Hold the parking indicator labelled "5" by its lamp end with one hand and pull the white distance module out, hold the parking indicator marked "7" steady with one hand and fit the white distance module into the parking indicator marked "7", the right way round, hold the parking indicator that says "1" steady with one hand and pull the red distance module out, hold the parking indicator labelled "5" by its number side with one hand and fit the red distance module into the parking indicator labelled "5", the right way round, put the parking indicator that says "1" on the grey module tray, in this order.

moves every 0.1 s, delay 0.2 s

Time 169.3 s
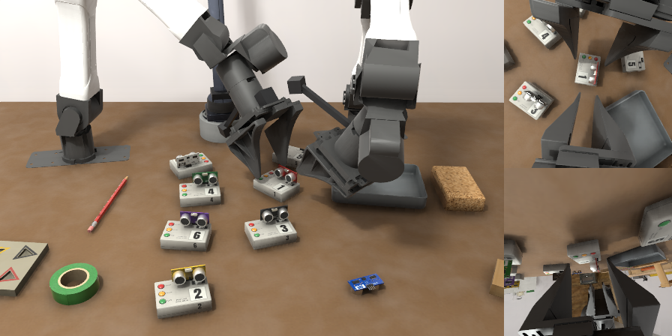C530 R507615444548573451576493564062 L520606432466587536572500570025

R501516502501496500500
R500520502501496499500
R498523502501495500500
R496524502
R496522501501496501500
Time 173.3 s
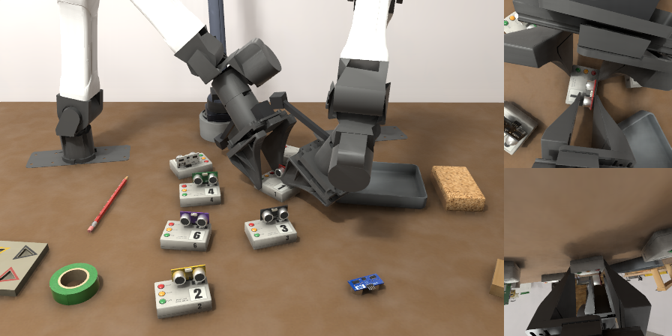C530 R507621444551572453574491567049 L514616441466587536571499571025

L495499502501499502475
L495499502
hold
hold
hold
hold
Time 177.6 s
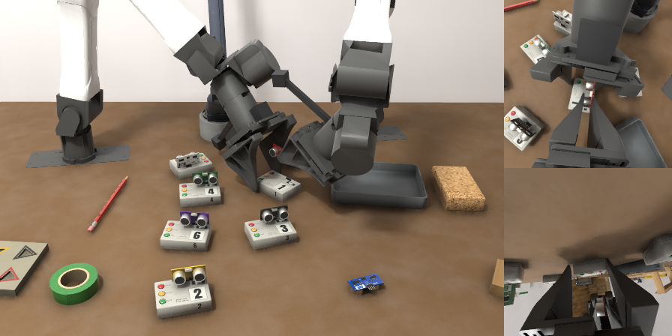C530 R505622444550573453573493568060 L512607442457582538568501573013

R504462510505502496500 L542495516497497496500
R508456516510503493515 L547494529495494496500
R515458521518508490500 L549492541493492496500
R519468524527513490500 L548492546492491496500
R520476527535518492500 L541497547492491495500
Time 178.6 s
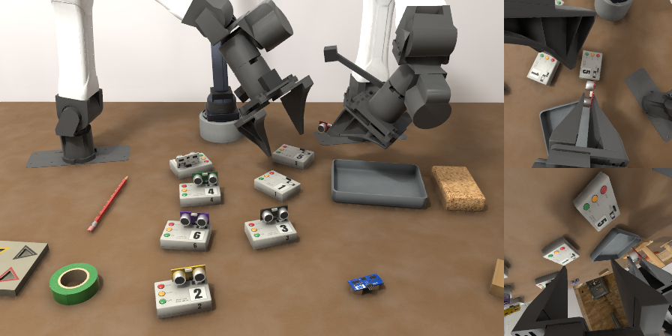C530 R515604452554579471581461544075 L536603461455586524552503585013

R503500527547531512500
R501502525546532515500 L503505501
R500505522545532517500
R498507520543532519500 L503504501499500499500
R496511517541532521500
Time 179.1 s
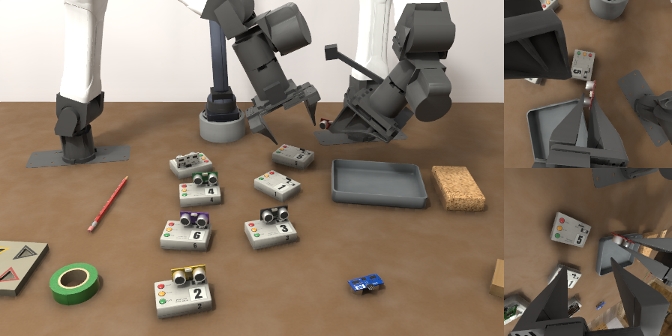C530 R519603459544590497590456498075 L537604465456587522550504586013

R494513515538531523500
R495515513534529522500 L502503502
R495516511529525521500
R496517509524521518500
R498518506519517514500 L500503501
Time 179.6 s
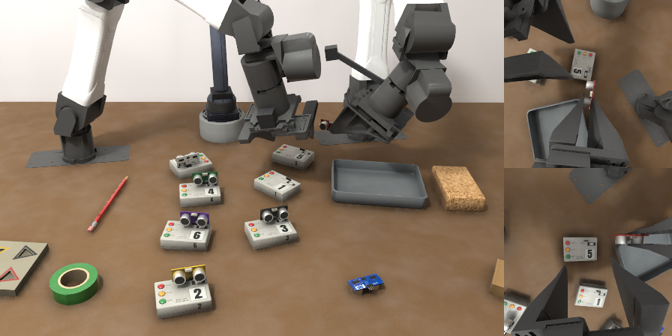C530 R517607463527594522589484457075 L537604465456587522550504587013

R499521503513512510500 L495501504500498500500
R499523502 L490500506500497502500
R498520502506505504500 L489500507
R498517502
R498514502504502503500
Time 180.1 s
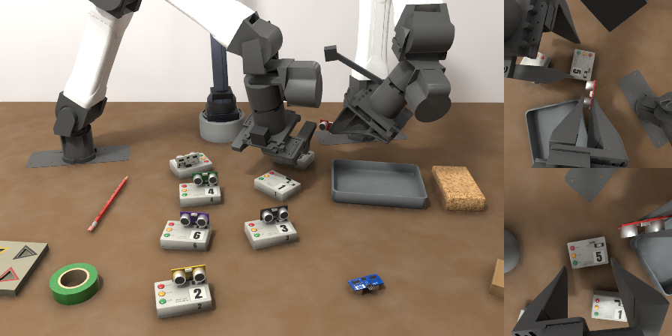C530 R516613464519593533582504443075 L536605466456587522549503587013

L494500500
hold
hold
L496500501
hold
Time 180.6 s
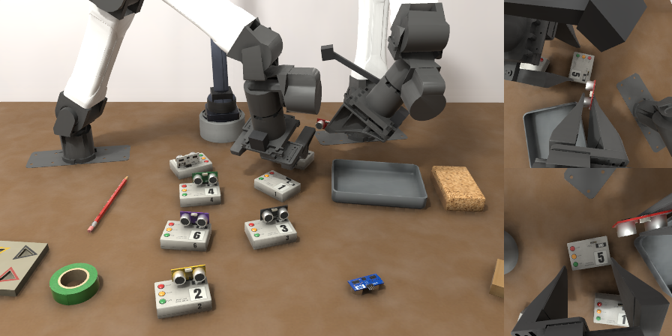C530 R516615465518592534582506443075 L535605467455587522548503587013

hold
R502504500502502500500
R504502499501503499500
R506501498501503498500
R506501498
R505501498501503498500
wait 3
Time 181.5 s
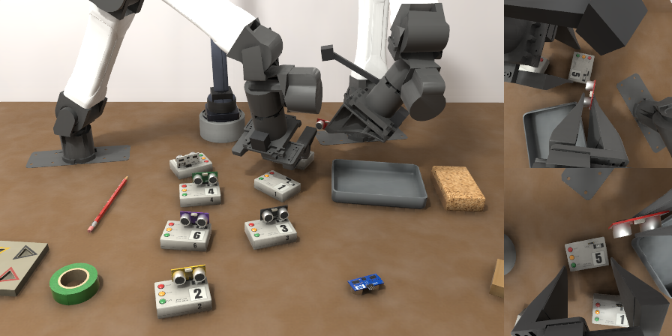C530 R517615464519592534581504442075 L535605467455587522548503588013

R501502500501502500500
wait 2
R499508500502501502500
R498513500502501503500
R497517500503501504500
R496521500503501505500
R496524501503501506500
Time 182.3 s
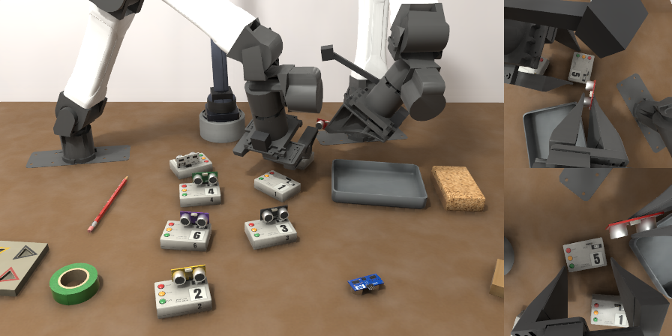C530 R517615464520592533581503441075 L535605467455587522548503588013

R496523501503501506500
R497519500
hold
hold
hold
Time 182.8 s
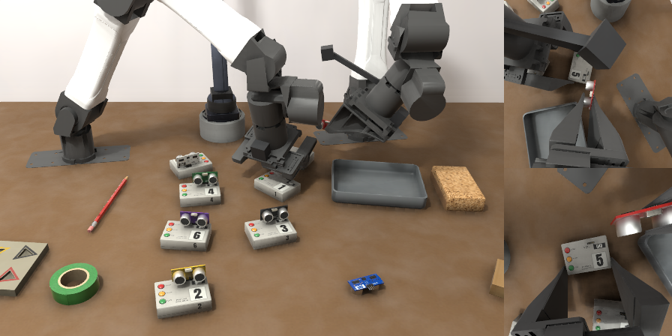C530 R516620464516592535581508442075 L535605467455587522548503588013

hold
R500508499502501502483
hold
hold
hold
hold
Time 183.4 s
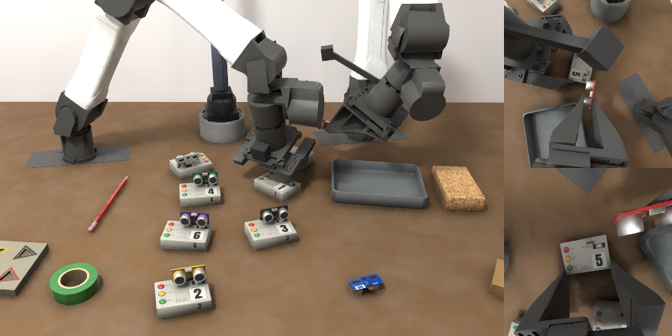C530 R516620464516592535581508442069 L535605467455587522548503588013

hold
L491505498500499502500
L486510497500498502500
L482514498501498501500
L479516499
L479516499502498501500
L479515500
L479515501502499502500
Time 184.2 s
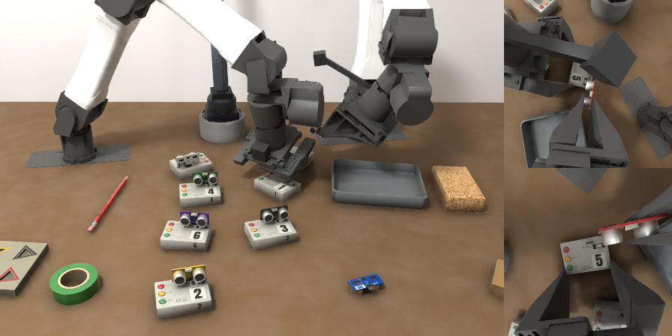C530 R516620464516592535581509442069 L532608468456587522549503587013

L479514502
L480513504502499502500
L482512505502500502500
L486509505
L490506504502499502500
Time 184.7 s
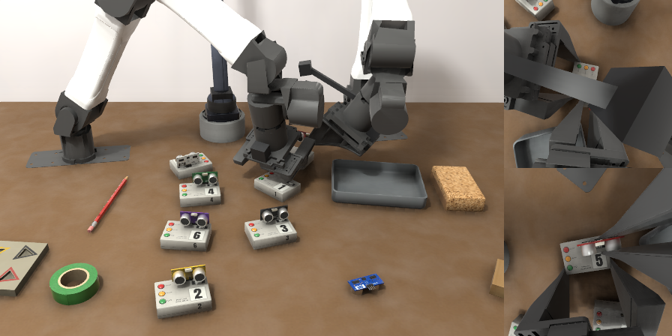C530 R516620464516592535581509441069 L526612469457587524551502586013

L493503503502499502500
hold
hold
L496501503
hold
hold
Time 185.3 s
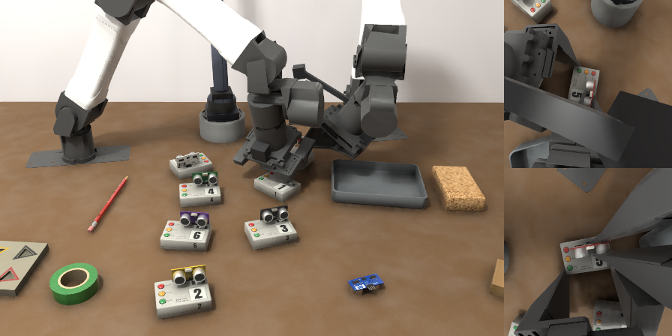C530 R516620464516592535581509441069 L524614469457587524551501586013

L496501502503499501500
L496501502503499500500
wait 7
L498502500
L499504499
L501509498501500498500
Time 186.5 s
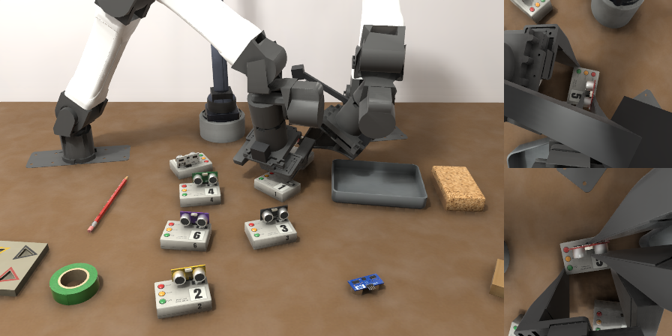C530 R516620464516592535581509441069 L523614470457587525551500586013

L503513496499501496500
L506516495497501494500
L509518494496502493500
L509517494
L509517494496502493500
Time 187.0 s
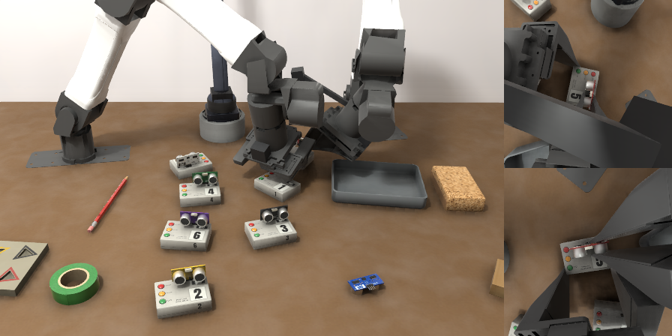C530 R516620464516592535581509441069 L523615470457586527551499586013

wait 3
L511521491493502491500
L515526487490503489500
L518530485488503486500
L521535483486504485500
L524537481485504483500
L526539480485505482500
L526538480486505481500
L526537480486505481500
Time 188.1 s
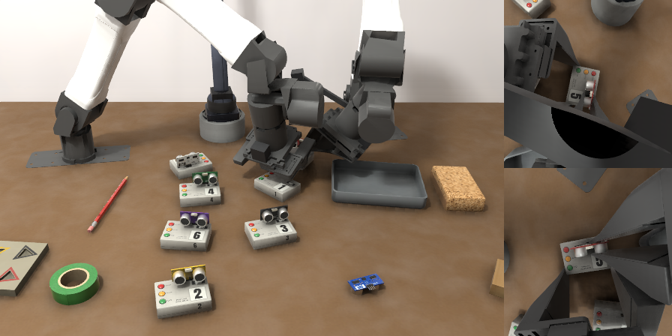C530 R516620464516592535581509441069 L524617469458587526551499586013

hold
hold
L521530484489504484500
L517523488491503488500
L512517492494502491500
L507510497497501495500
L501502500500500500500
L496495503502499503500
L495494503503499504500
hold
L498498501501500502500
L500501500500500500500
hold
hold
R499508499501501502510 L500501500500500500510
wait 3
L502500499
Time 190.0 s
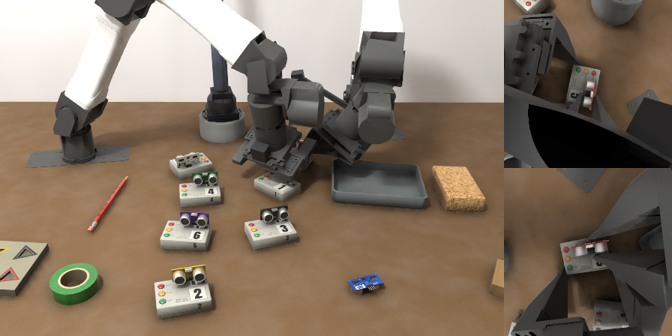C530 R516620464515592535581509442075 L524616470457587526551499586023

L510496496500502499500
L519492492501504498500
R499507500 L526487488
R497505500501500502500 L530484484501505498539
R496490495501499500500 L531483486501505498500
R494475489500498498500 L531483490
R491467483500497497500 L530482490502504499500
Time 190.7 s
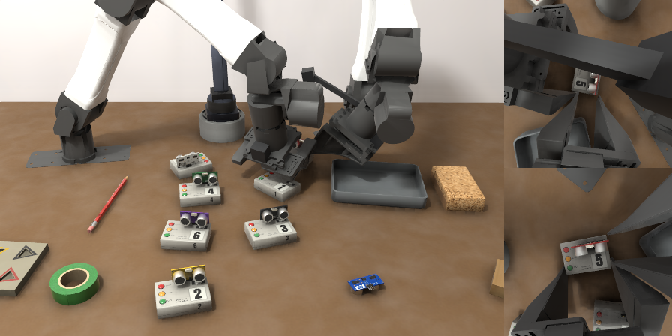C530 R516620464515592535581509442075 L529613465458587525550499586043

R490461479 L529483487501503499500
R491457475499498494500 L523487492501502499500
R491457473499499493500 L516492497
R493461472499501493500 L511496501503502497500
R496465468498504492500 L509498500503503495500
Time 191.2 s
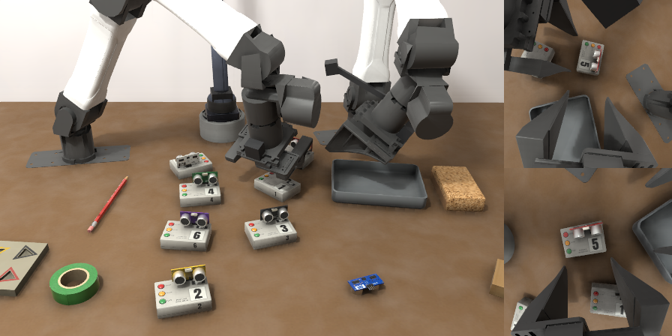C530 R513615458515592535580509441075 L538608460458587525551499586062

R502468457497510490500 L508500497503503492500
R506469444495516488500 L507502493502503488500
R505466430493521486500 L504505489500504484500
R503463418491524484500 L502508485498505481500
R498460411490526483500 L500510481497505477500
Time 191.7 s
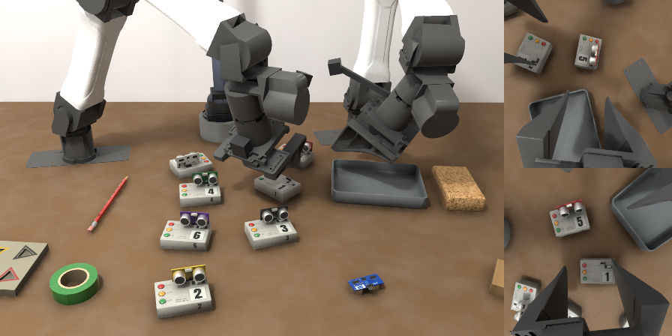C530 R510609445522592532575505434075 L540608459464589528553495585062

R494458410489526484500 L500511477494504473500
R490457414489525485500 L495511469488505467500
R488458420489524486500 L488509461481506462500
R486459429490521487500 L476505455473507461500
R485460437490519488500 L465501450466506463500
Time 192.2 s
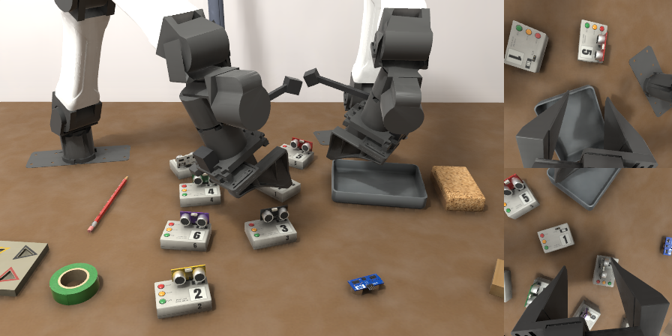C530 R506603416539591515552492415075 L538610455489596526559485579062

R485461446491516490500 L453496451462505469500
R486462454491514491500 L445491455460504477500
R488464462492512492500 L443490461462503485500
R490466468492510492500 L446492469466502491500
R493470475 L461505480475501495500
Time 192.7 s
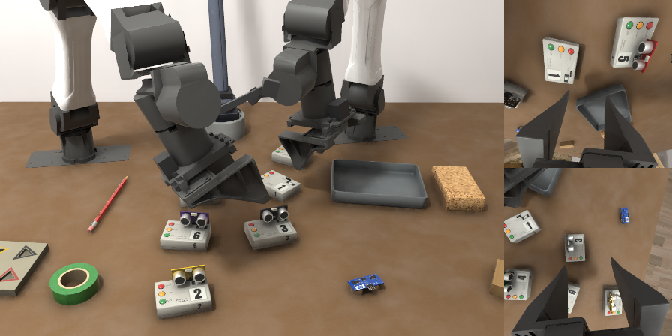C530 R499597396546589500533483407075 L522609444524597491567490573062

L476518489484500496500
R500475487 L489525494491499496500
R502477490 L499529498496499496500
R503477492 L505525501
L504517501500499496500
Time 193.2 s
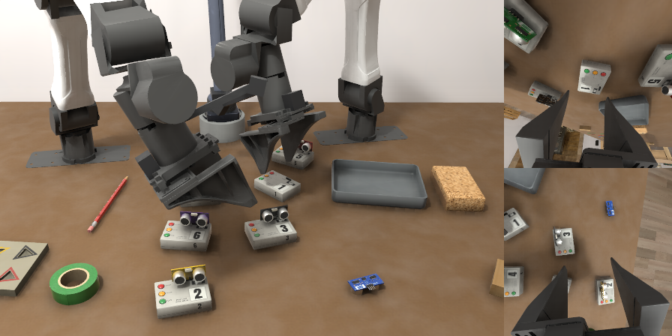C530 R495594391548588495527480406075 L509611440527591468570503571062

L502510499
hold
hold
hold
L499509497498499499500
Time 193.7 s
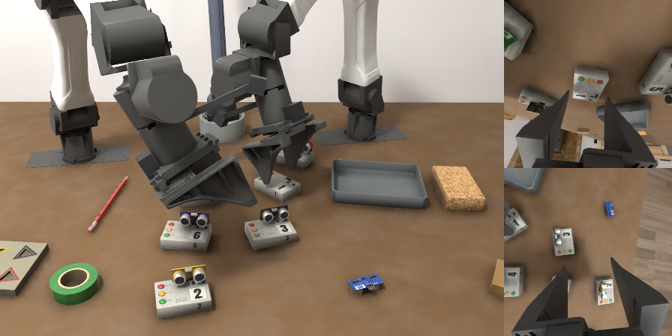C530 R495594391548588495527480406075 L510615441530590470570501571062

L498514496497499500500
L498518497
L500522498
L501522500
L501520500499500498500
L501516500
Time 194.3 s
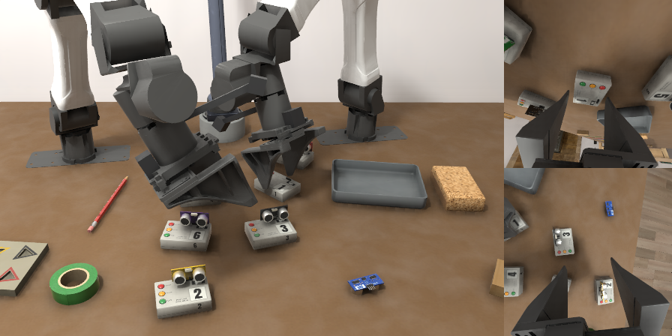C530 R495594391548588495527480406075 L509618440529590469570502572062

L501512501499500498500
hold
L502507501
hold
hold
L503506501500500497476
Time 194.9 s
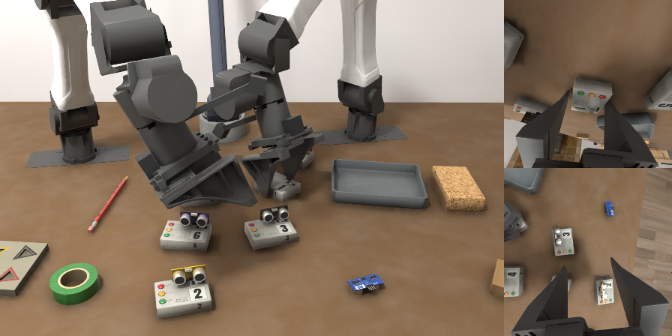C530 R495594391548588495527480406075 L509621440529590468570503571062

hold
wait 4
L502489499499500498500
L502474499498500499500
L502462498
L500454496496500501500
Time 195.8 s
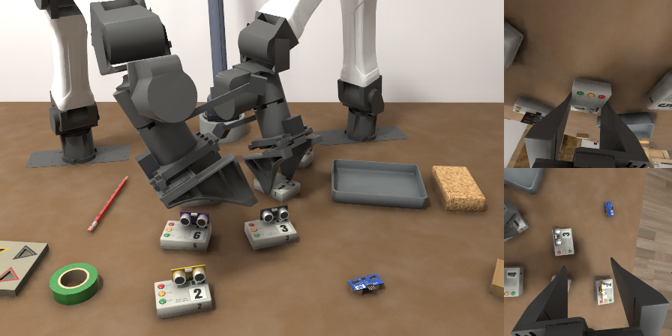C530 R495594391548587495527480406075 L509621440529590469570502571049

L497457494
L497468494495500502500
hold
hold
hold
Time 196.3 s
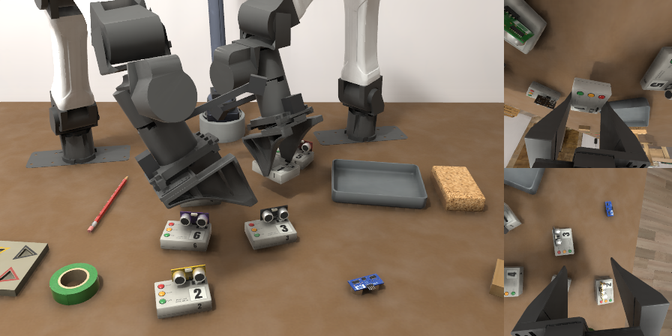C530 R495594391548587495526480406075 L509611439528590467570504571049

hold
L504482494497498501500
L511476492497495501500
L526477490498489500500
R503479493 L541483489498483500500
L559490486497475500500
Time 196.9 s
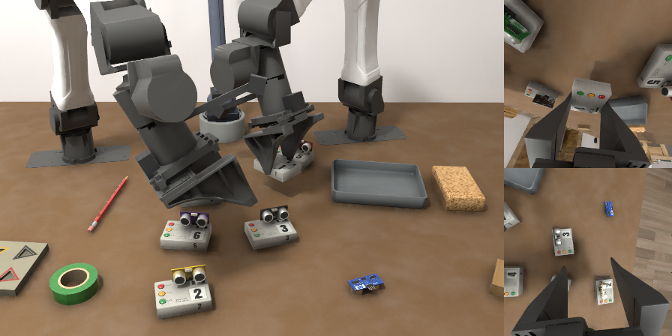C530 R495594391548587495526480406075 L510610440529590469569502572049

L571498487497470501500
L581505495498467500500
L585508502499466500500
L579509507498467500500
L570509510497469501500
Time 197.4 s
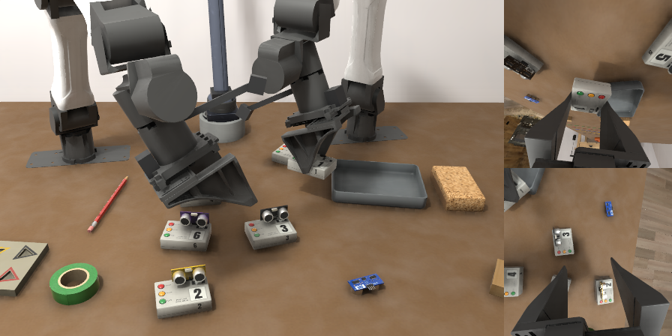C530 R495594391548587495526480406075 L528608435536590476549503587049

L555513511496474501500
L540518509496479501500
L525524506497486501500
L513529503498492500500
L505528501499495500500
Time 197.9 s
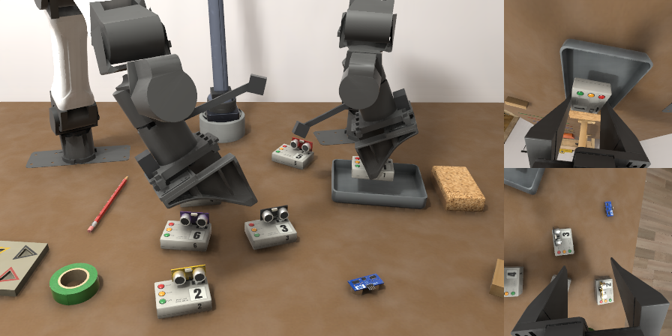C530 R495594390548587495526480406075 L554612440543590492514502599049

L502524501500497500500
L501519501
L501513501500498500500
L501508501
hold
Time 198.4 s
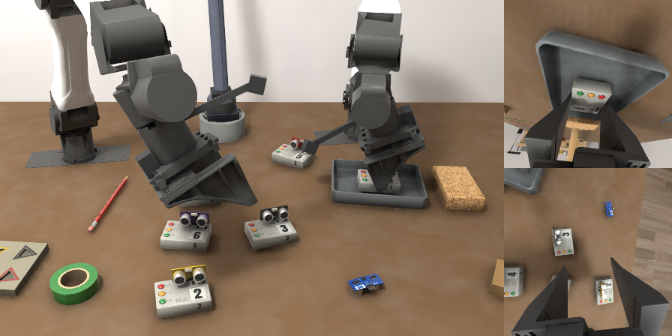C530 R495594390548587495526480406075 L557620442544590496508501600049

hold
L500500500500500500500
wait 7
L500500500500500500511
hold
hold
hold
L500498500500499500500
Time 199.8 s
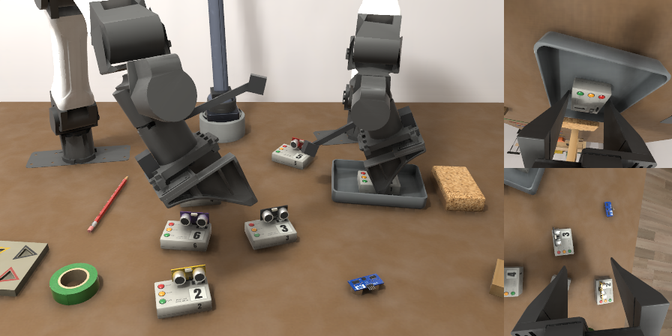C530 R495594390548587495526480406075 L557620442544590496508501600060

L497488501
L494477503
L493468505500498501500
L491461505499499501515
L492458510
L493459516501499501500
L496460520
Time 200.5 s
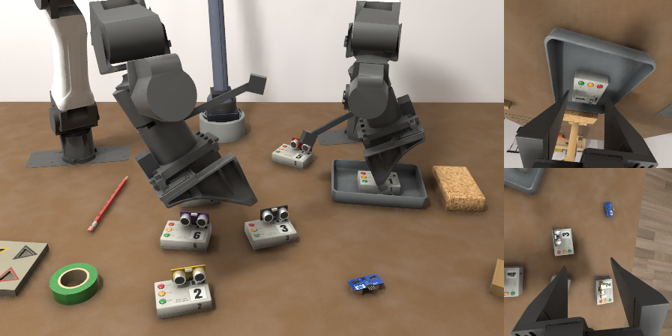C530 R495594390548587495526480406075 L555614443544590496508501600073

L499460522502499501500
L500462519500499502500
L500466516498499502500
L499474511
hold
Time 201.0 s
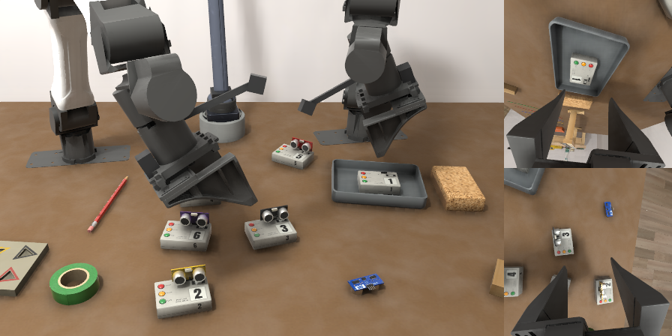C530 R495594390548587495526480406075 L555602447543590495508501600075

L497490504500500502500
hold
hold
hold
hold
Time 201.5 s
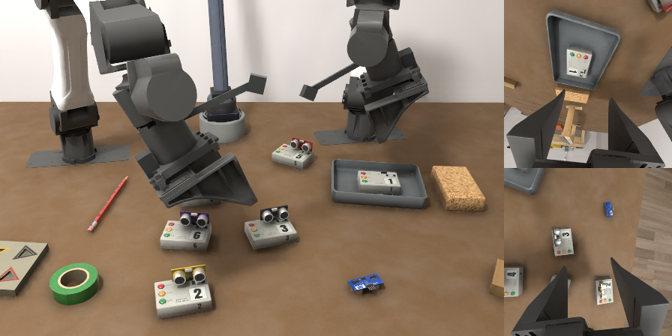C530 R495594390548587495526479406075 L555598450543590495508501600075

hold
hold
hold
hold
hold
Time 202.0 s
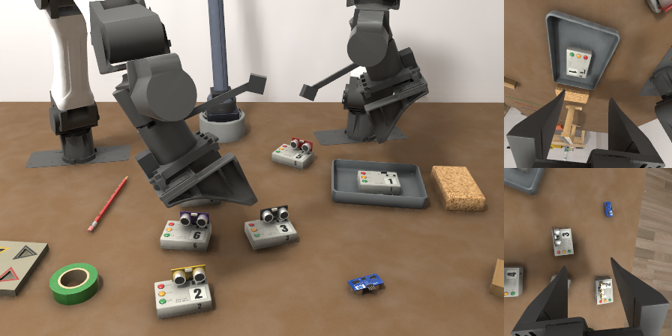C530 R495594390548587495526479406075 L555598450543590496508501600075

hold
